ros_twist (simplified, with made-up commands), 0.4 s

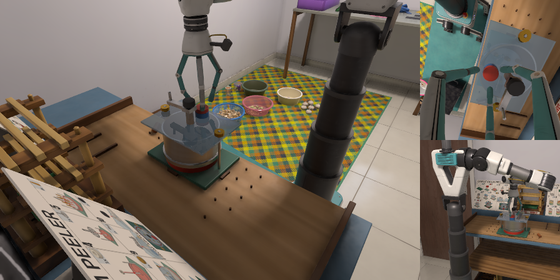R 369 -295 192, 0 4 -100, 97 -23 -1, 54, tips 0 -33 200, 29 16 199, -29 17 199. Base. Camera 866 172 567, -60 -53 -60, -65 76 -2

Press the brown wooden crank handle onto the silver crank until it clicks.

twist: {linear: {x: -0.054, y: -0.179, z: 0.035}, angular: {x: -0.02, y: 0.02, z: 0.04}}
gripper: {position: 0.039}
thumb: {thumb_x: 0.000, thumb_y: 0.023, thumb_z: 0.000}
index: {index_x: -0.017, index_y: -0.009, index_z: 0.000}
middle: {middle_x: 0.018, middle_y: -0.009, middle_z: 0.000}
cmd_vel: {linear: {x: 0.000, y: 0.000}, angular: {z: 0.000}}
